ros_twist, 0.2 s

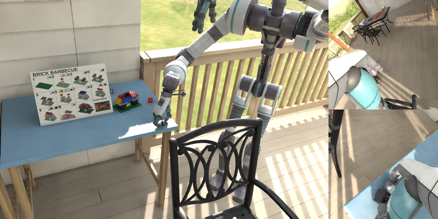R 511 -377 786, -20 6 -98, 96 -20 -21, 22, tips 24 29 133, 25 88 135, 9 54 93. L 683 -127 1478, 0 0 -100, -100 0 0, 119, tips 21 14 152, 30 -130 154, 6 -130 154. Base. Camera 1707 310 1803, -72 -41 -56, -53 84 7

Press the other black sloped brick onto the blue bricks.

right_twist: {linear: {x: 0.000, y: 0.000, z: 0.000}, angular: {x: 0.00, y: 0.00, z: 0.00}}
right_gripper: {position: 0.020}
right_thumb: {thumb_x: 0.000, thumb_y: 0.005, thumb_z: 0.005}
right_index: {index_x: 0.002, index_y: -0.013, index_z: 0.003}
right_middle: {middle_x: 0.000, middle_y: 0.000, middle_z: 0.000}
left_twist: {linear: {x: 0.000, y: 0.000, z: 0.000}, angular: {x: 0.00, y: 0.00, z: 0.00}}
left_gripper: {position: 0.119}
left_thumb: {thumb_x: 0.000, thumb_y: 0.000, thumb_z: 0.000}
left_index: {index_x: 0.000, index_y: 0.000, index_z: 0.000}
left_middle: {middle_x: 0.000, middle_y: 0.000, middle_z: 0.000}
cmd_vel: {linear: {x: 0.000, y: 0.000}, angular: {z: 0.00}}
